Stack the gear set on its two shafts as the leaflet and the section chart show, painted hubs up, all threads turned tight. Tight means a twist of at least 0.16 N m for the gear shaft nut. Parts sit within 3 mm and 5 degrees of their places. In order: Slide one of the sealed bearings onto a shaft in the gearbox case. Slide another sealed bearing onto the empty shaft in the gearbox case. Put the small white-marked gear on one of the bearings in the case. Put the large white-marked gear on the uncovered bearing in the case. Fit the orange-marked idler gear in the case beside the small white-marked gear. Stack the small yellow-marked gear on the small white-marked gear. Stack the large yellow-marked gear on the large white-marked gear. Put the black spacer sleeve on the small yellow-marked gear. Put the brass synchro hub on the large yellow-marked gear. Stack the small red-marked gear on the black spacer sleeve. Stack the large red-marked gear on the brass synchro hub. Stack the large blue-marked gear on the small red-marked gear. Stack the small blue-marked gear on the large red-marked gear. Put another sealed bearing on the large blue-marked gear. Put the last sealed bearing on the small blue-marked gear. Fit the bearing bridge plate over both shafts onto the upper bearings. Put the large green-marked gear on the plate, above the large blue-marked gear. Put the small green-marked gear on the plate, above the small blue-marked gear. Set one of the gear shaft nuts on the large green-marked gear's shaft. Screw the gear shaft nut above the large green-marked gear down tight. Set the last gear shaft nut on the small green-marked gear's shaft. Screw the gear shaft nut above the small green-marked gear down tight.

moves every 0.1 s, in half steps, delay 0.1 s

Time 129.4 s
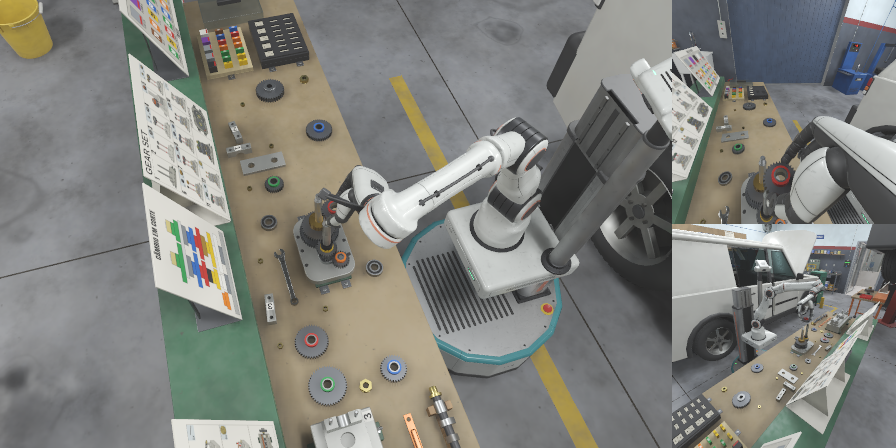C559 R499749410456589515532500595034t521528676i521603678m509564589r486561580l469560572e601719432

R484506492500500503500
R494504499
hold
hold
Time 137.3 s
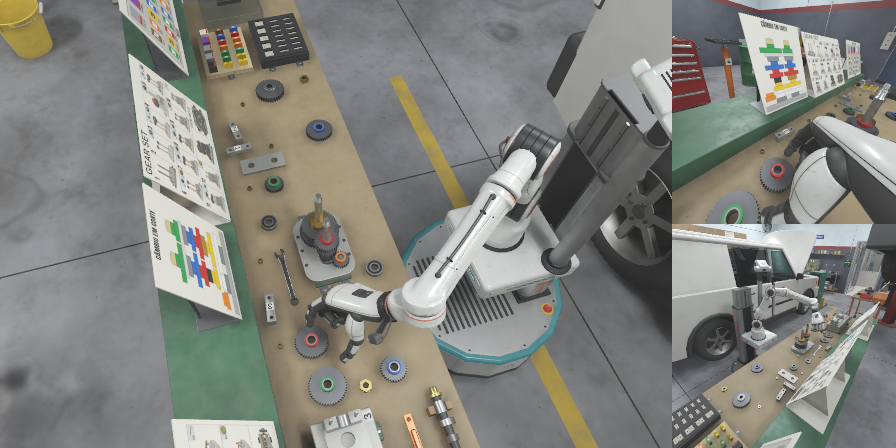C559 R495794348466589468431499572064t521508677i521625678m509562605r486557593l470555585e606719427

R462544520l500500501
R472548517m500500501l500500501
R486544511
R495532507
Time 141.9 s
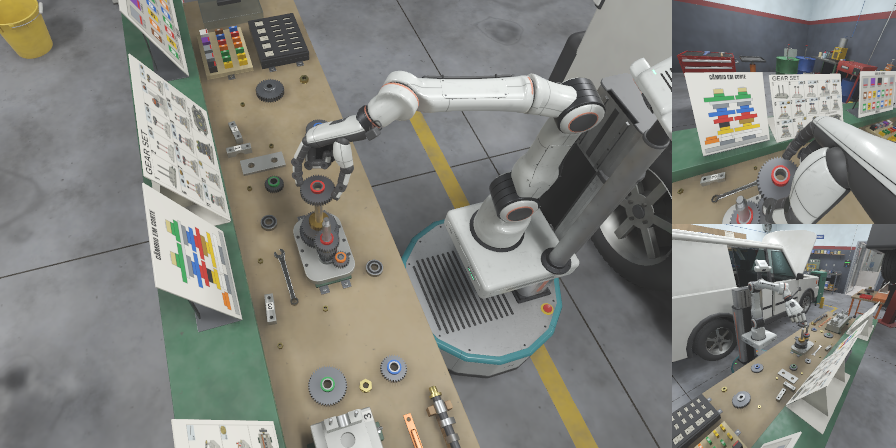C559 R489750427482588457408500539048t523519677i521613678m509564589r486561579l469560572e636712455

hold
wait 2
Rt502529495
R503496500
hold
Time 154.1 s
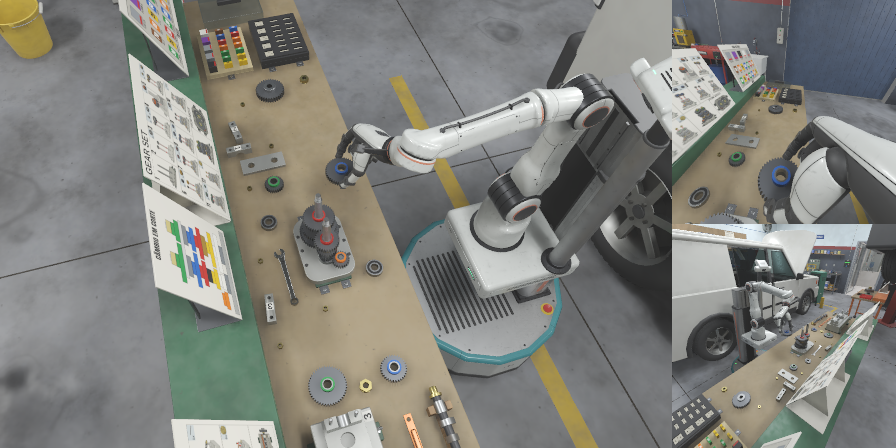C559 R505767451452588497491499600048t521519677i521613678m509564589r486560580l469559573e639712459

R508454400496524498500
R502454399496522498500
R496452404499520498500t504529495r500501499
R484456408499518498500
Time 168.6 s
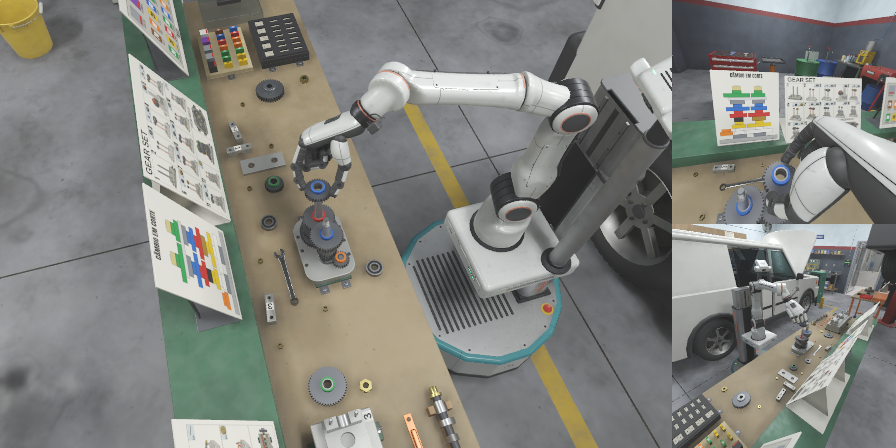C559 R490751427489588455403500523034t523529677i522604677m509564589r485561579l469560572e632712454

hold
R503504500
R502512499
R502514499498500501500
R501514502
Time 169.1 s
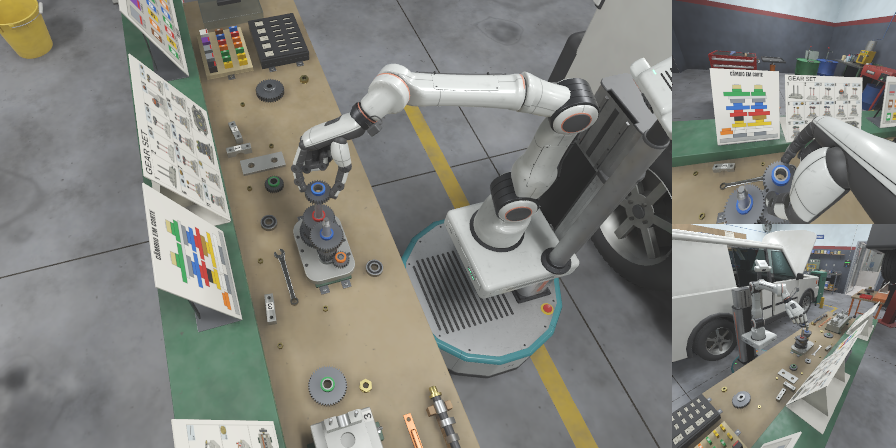C559 R490752426489588454403500523034t523529677i522604677m509564589r485561579l469560572e632712454

R501520502
R501522502
R501520502
R501518502
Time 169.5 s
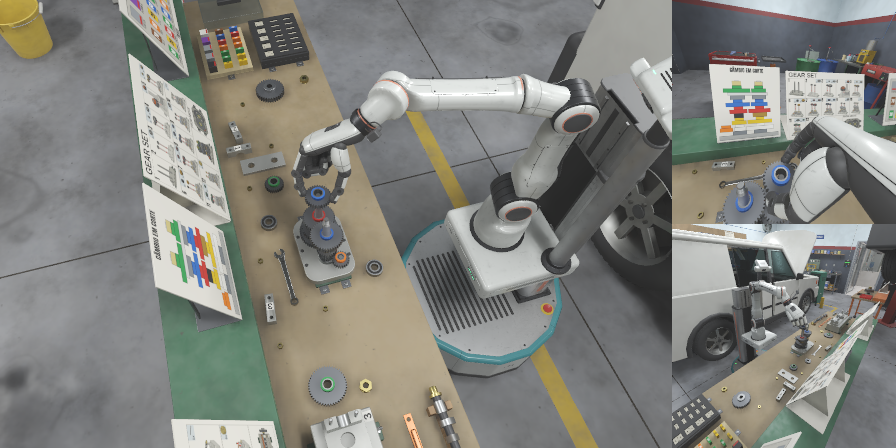C559 R490757426489588454403500523034t523529677i522604677m509564589r485561579l469560572e633712454

R501528502
R503540500
R502548499
R502550499
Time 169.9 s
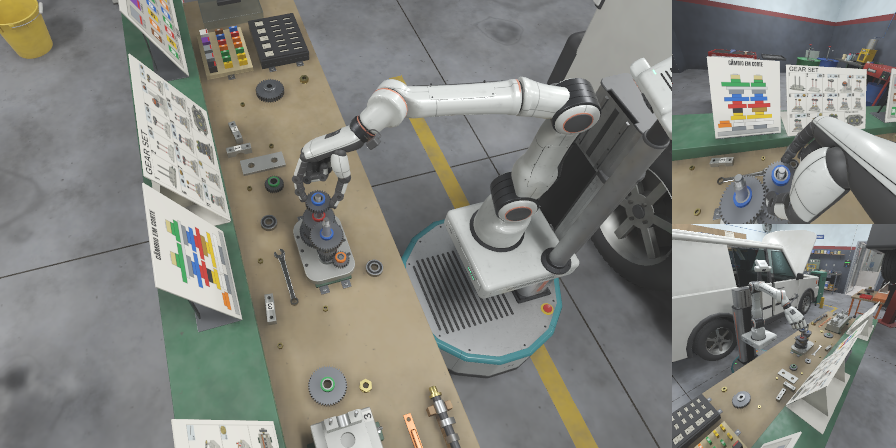C559 R490764427489588454403500523034t523529677i522604677m509564589r485561579l469560572e634712454

R500546500
R500536500
R502522499
R502514499t502516497i501485498
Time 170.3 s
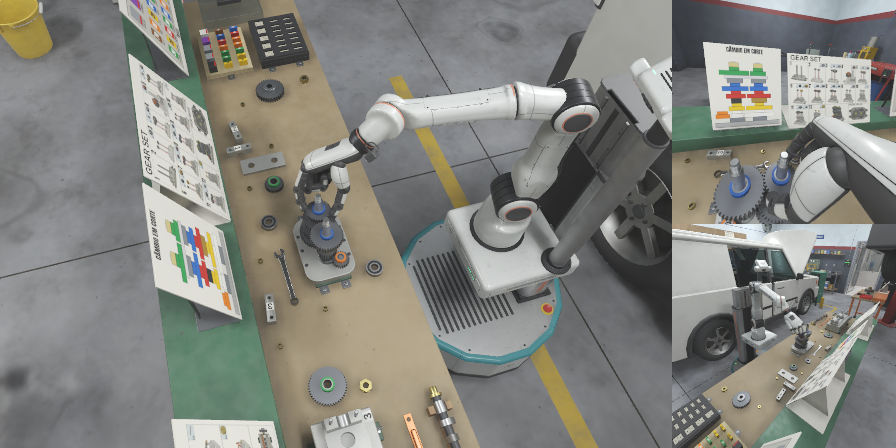C559 R490774426489588454403500523034t523529677i522604677m509564589r485561579l469560572e633712454

Rt501505499i501495499
Rt500499500i500501500
Rt500499500
Rt500498500i500501500
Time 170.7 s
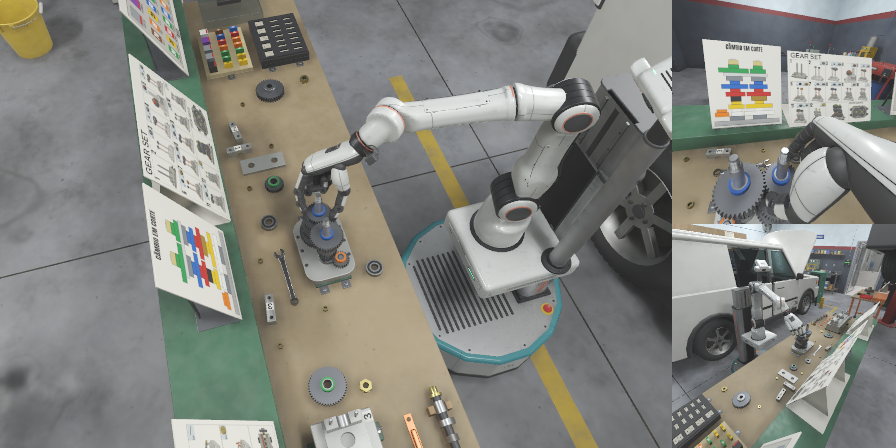C559 R490776426489588454403500523036t523528676i521605677m509564589r485561579l469560572e633712454

Rt500498500i500502500
Rt500493500i500505500m500499503r500499502l500499502
Rt499494500i500506500m500498509l500500504
Rt499496500i500503500m500497510r500497508l501498505
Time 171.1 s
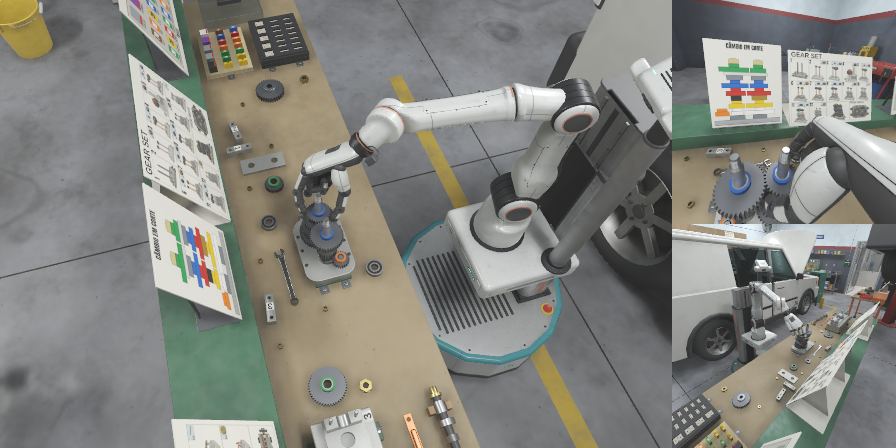C559 R490776426489588454403500523042t523523677i521610678m509564590r485560580l468559573e633712454

Rm500498510r500498505l502497508
Rm500500508r501496506l501498505
Rr501497505l500500504
Rm500501503l500500502
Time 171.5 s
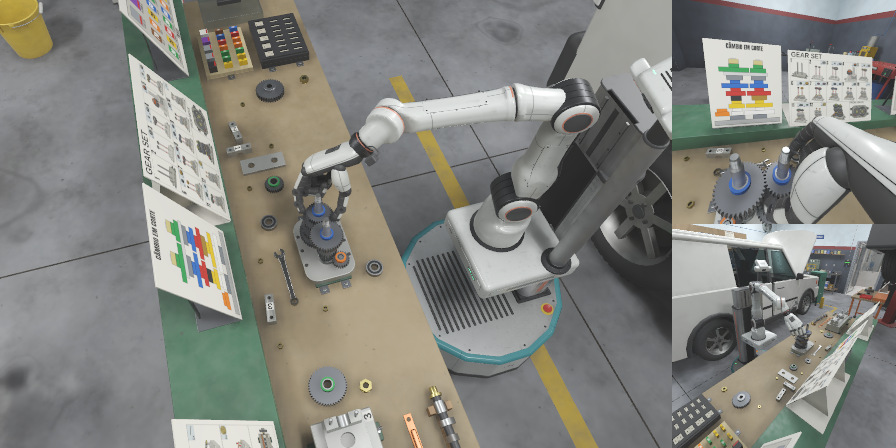C559 R490776426489588454403500523045t522521677i521612678m509562603r486556588l469556581e633712454

Rr500500503l501500502
hold
R501496502r500501502l501499502
R502484506
R504468512500502500500m500500501r499501502
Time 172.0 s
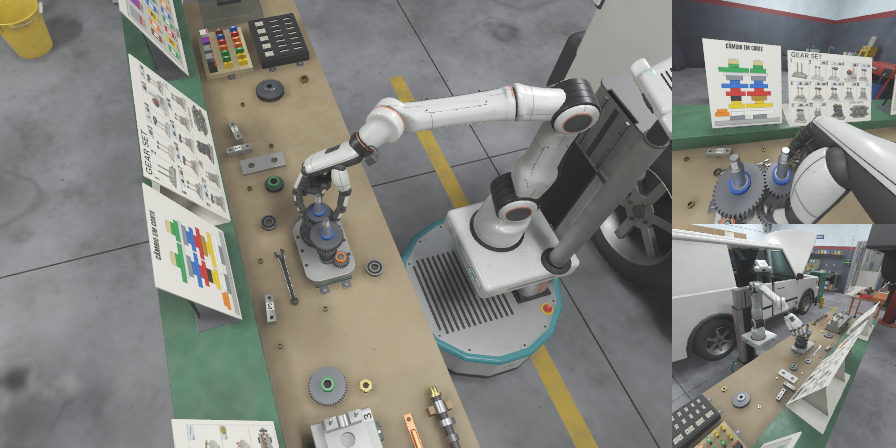C559 R490775426489588454403500523045t522521677i521611678m509562605r486556592l470556584e633712454

R508454527500512500500
R517450538500524500500
R533456525502530499500
R547472504502532499500t500504500i500498500
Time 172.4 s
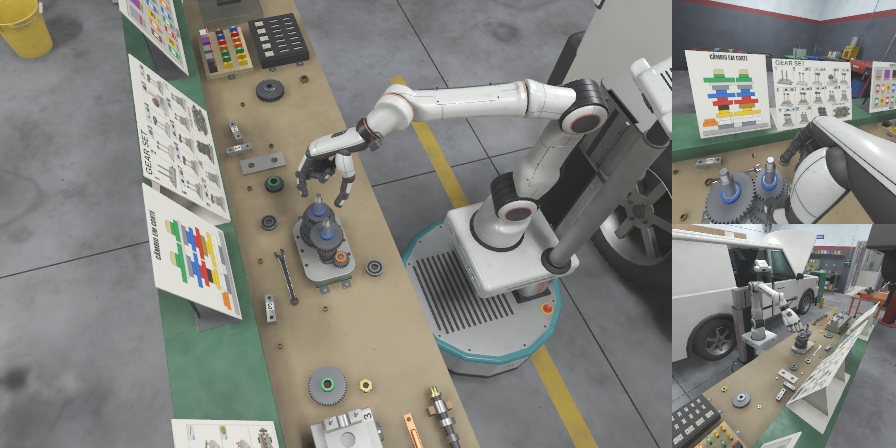C559 R492766433483588455406500535045t522521677i521611678m509562606r486557594l470556584e638712454

R550486483502534499500
R548500467502534499500t500510499i501492500m500500497r500501498l500500498
R545506460502534499500t500501500i500500501m499500500r500501500l501500500
R542510459502534499500t500508499i501493499m500500498r500501499l500500499
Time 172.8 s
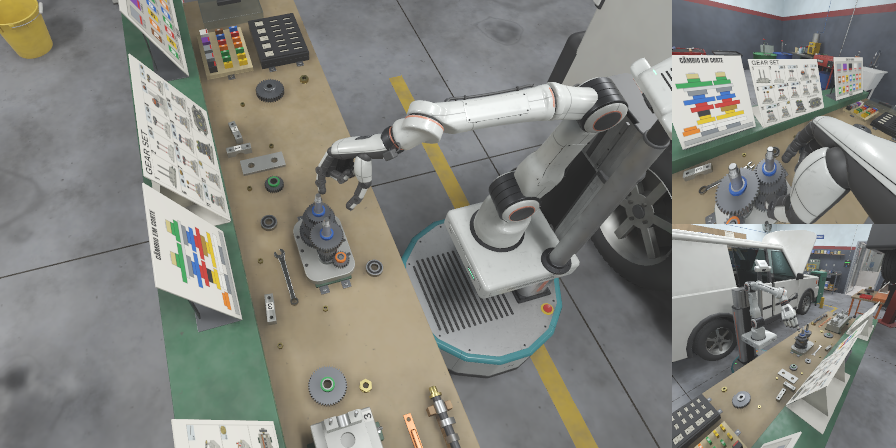C559 R502764428472588461419500559036t522527676i522607678m509562604r486557593l470556584e650714458

R539514462500534497500t500497500i500501500m500500502r500500501l500500501
R540518461500534497500r500500501
R541522458500532497500i499503501
R542526457500532497500
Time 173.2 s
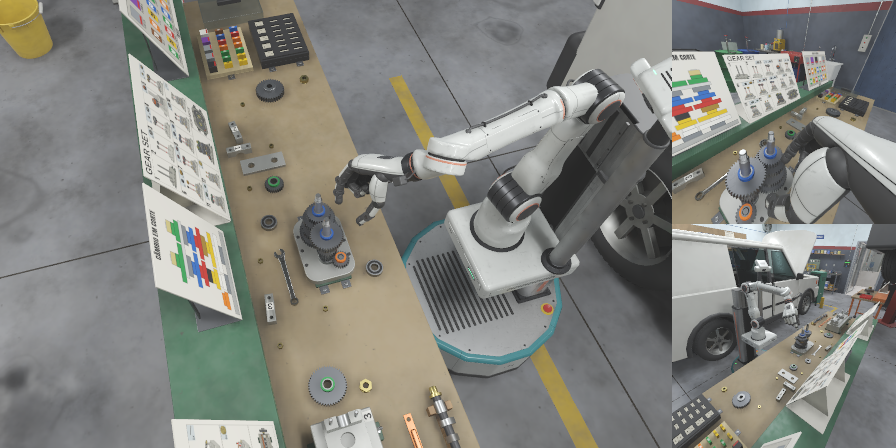C559 R511766420462588470438500578037t522526676i522607678m509562606r486557594l469556584e650715466

R546532451500532497500
R552538446500530497500
R558550441500520497500
R560556440
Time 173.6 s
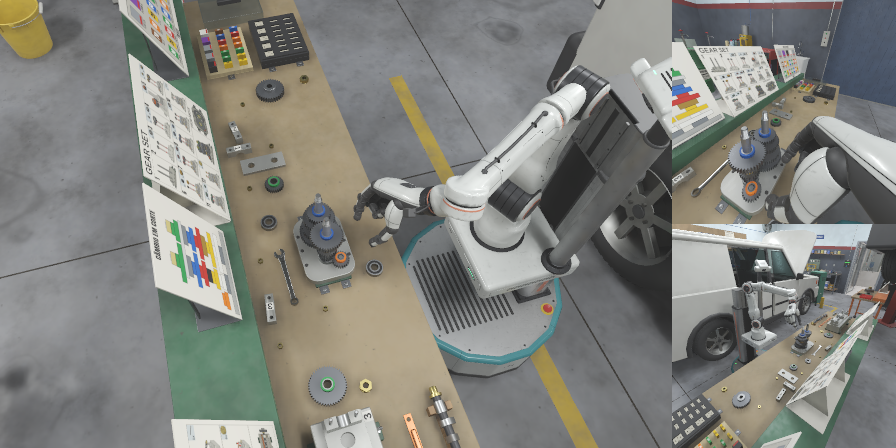C559 R521773410456588480458499591039t522525676i521608678m509562606r486557594l469556584e642713467

R561556442499500496500
R554554450
R540552463
R525548477
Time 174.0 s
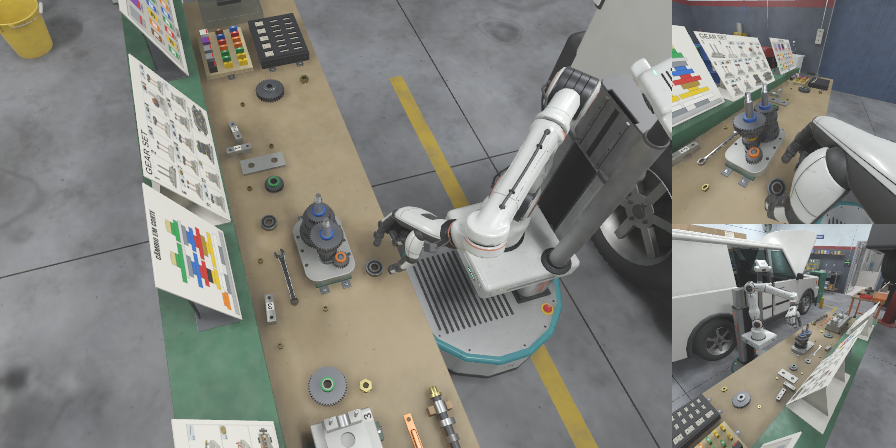C559 R533785398456588482460499592039t522525676i521608678m509562606r486557594l469556584e636713466

R514540489
R506528498
R503514500499500498500
hold
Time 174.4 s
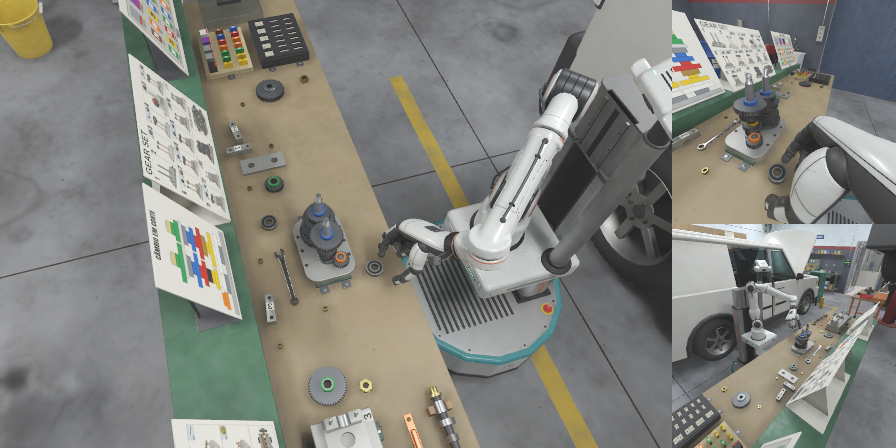C559 R535793396457588481460500591039t522525676i521608678m509562606r486557594l469556584e634712464

hold
hold
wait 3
R497500502
hold
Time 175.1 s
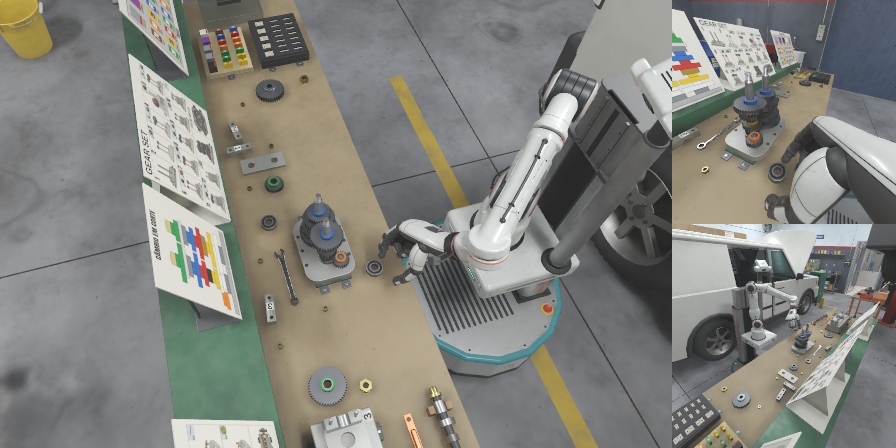C559 R535793395457588481460500592039t522525676i521608678m509562606r486557594l469556584e634712464

hold
hold
R491508512t500503500i501497499m500500499
R480520523t500508500i501492499m500500497r500500498l501500498
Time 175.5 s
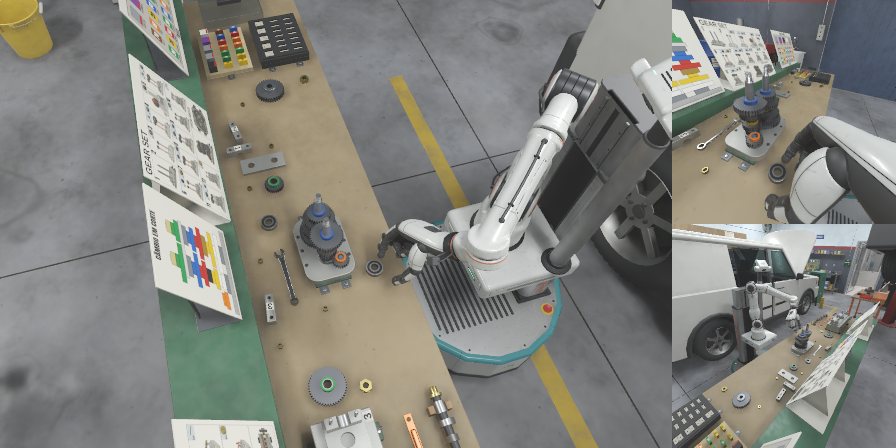C559 R535793396457588481460500591038t522525676i521608678m509562606r486557594l469556584e634712464

R471534531t500503500i500497499m500500499r500500499l501500500
R468546533t500507499i500493499m500500498r500500498l501500498
R475550527t499497501i499503501m500500502r500500501l500500501
R487546516t500497501
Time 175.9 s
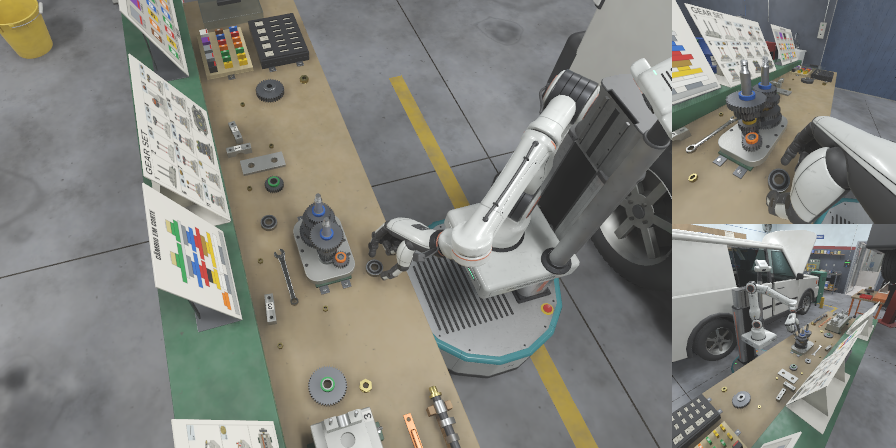C559 R529802402457588481460501591028t522532676i522601677m509562603r486557592l470556583e634712462

R495536509t500495501
R498522504
R501510502
Ri500501500
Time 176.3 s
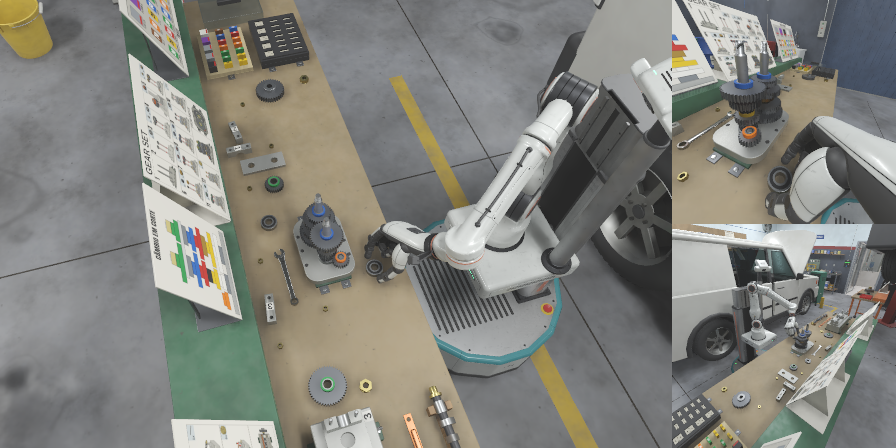C559 R527808403457588481460500592034t522528677i521605678m509562605r486557593l469556584e633712460

R500506500
hold
Rt499503500i500497500
Rt499509500i500491500
Rt499512500i500487500
Rt499512500i500487500
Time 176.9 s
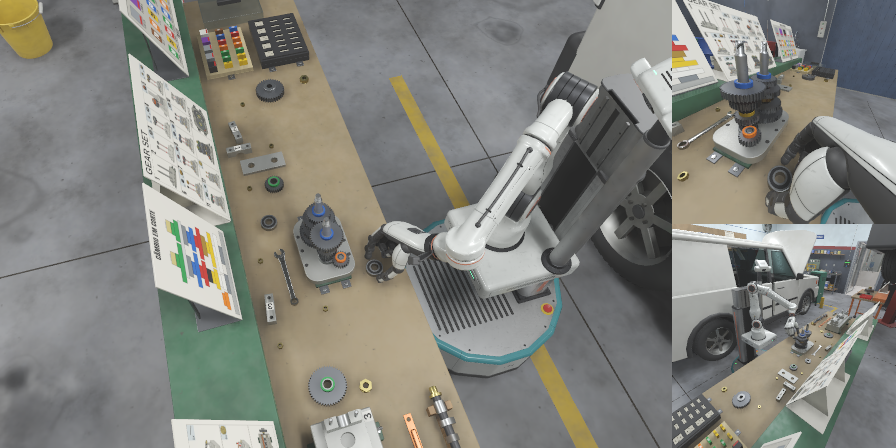C559 R527808403457588481460500591029t523532677i522602679m509562605r486557593l469556584e633712460

Rt499504499i500496499m500500499r500500499
Rt499509497i501490497m500499495r500500496l501501496
Rt500514495i502485495
Rm500500495r500500496
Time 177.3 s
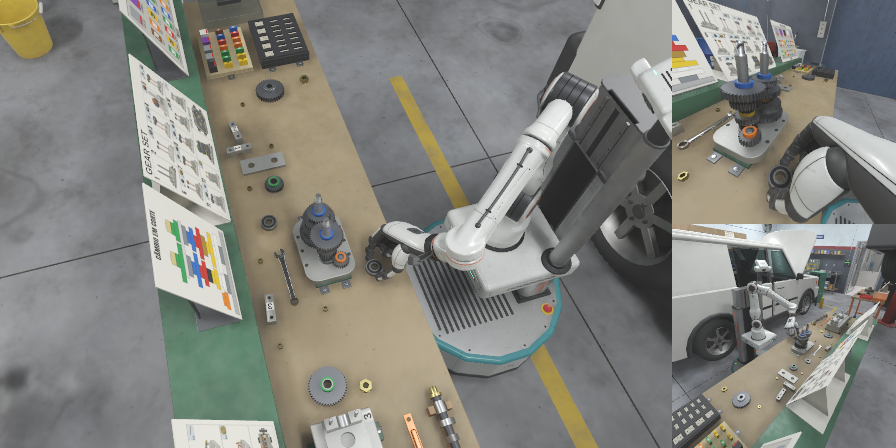C559 R527808403457588481460500592023t523535677i522598678m509562602r486557591l470556582e633712460

R500500503t500517496i502484496m500500495r500500496l501501497
R500488503i501485497r500500496l501501497
R498470501m500500496r500501496l501501497
R497446500500502500500m500500496r500501496l500501497
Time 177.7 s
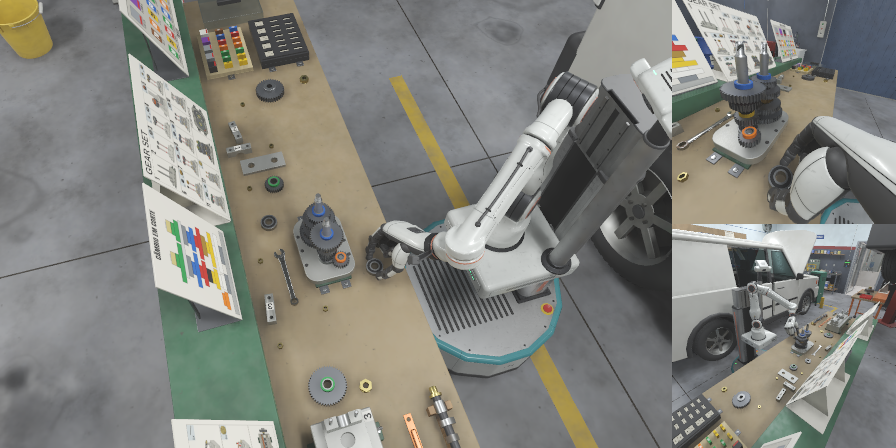C559 R527807403457588481460500591022t522536676i522597678m509561597r486557586l470557578e633712460

R496430501500504500500
R484416502500510500500t501516497i502483496m500500496r500501496l500501497
R472408504500514500500
R465404504500518500500m500501497r499501497l500501497
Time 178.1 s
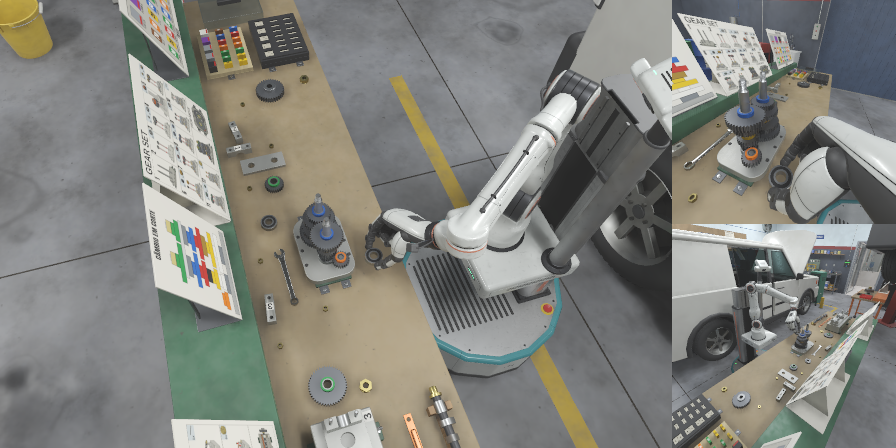C559 R525791404456588483465501594022t522536676i521597678m509562592r486558582l469559574e635712462

R464406506500520500500
R461408505501522502500m500502498r499502499
R458408505501522502500
R455408505501522502500
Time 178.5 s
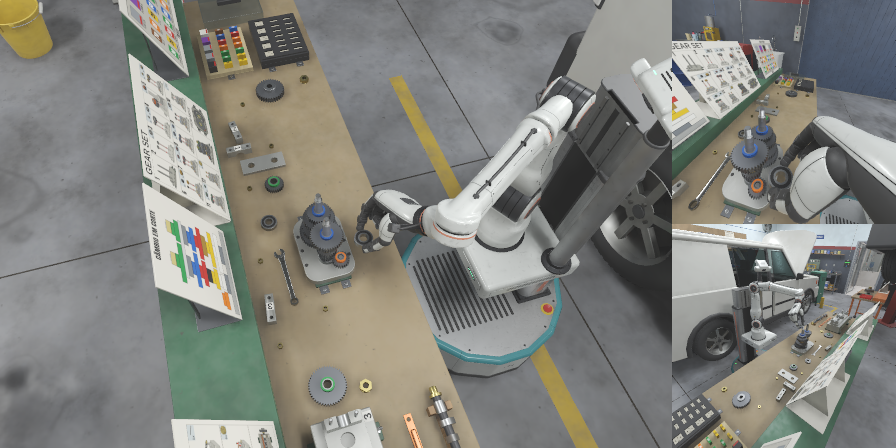C559 R517770405454588490479500598023t522536676i521597678m509563589r486560580l469560572e630712456

R452414507501520502500
R445422508500516503500
R441436509500514503500
R442462510501510502500
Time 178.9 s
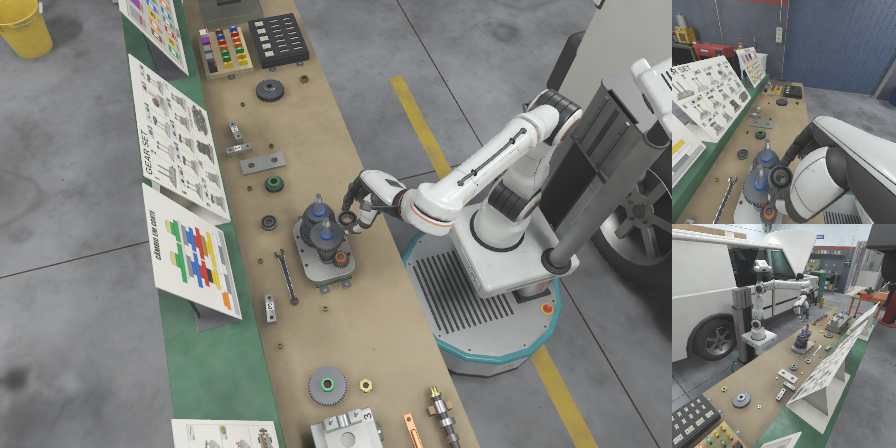C559 R506752407454588496493501600023t522536676i521597678m509564589r485560580l469560572e620712447

R447486511501506502500
R463502508
R481512505
hold
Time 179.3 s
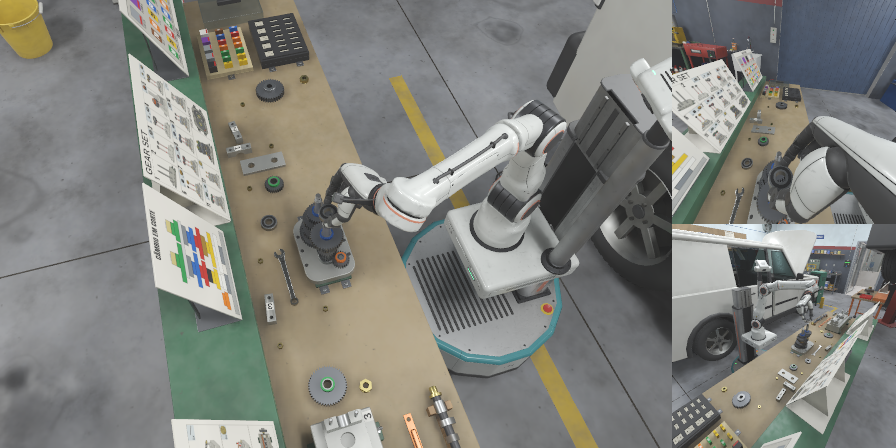C559 R496750409454589498497500600023t522536676i521597678m509564589r485560580l469560572e611714440

R500502503
hold
hold
hold
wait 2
